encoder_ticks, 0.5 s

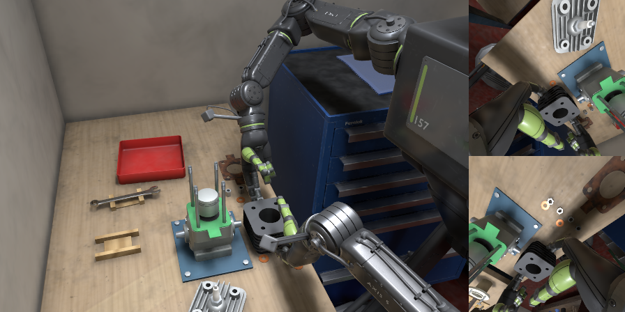R joints 66 86 -97 119 114 -44 108, 331 -231 93, 10 96 -24, -2 -24 -97, 96, tips 15 -12 123, 24 106 124, 6 106 125, -10 40 66, -21 38 62. L joints 49 27 -73 112 69 -63 158, 346 -98 93, -10 -96 -25, -3 -24 97, 96, tips 15 12 123, 24 -106 124, 6 -106 125, -10 -40 66, -21 -39 60. Torso joints 433. Base. Camera 666 440 706, -31 -76 -57, -93 38 0
2802,3029,949,3408,3341,1551,3278,96,15,-12,123,24,106,124,6,106,125,-10,40,66,-21,38,62,2608,2356,1218,3327,2828,1333,3850,96,15,12,123,24,-106,124,6,-106,125,-10,-40,66,-21,-39,60,433,0,0,2048

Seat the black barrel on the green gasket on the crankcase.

2776,2982,933,3398,3299,1601,3310,96,16,-13,123,24,106,124,6,107,125,-10,40,66,-21,39,60,2596,2318,1187,3282,2796,1363,3850,96,15,12,123,23,-106,124,6,-106,125,-10,-40,67,-21,-39,60,432,0,0,2048
